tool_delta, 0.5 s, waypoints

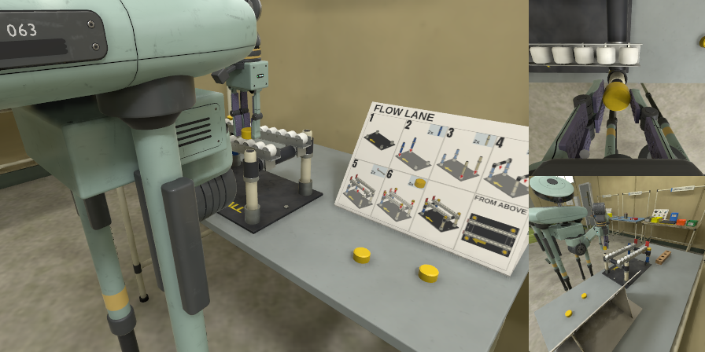R -41 233 765, 0 100 0, 70 0 -71, 33. Base. Camera 485, -1 42 91, 100 2 0

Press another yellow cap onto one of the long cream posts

R501500539500500500468 B500500500
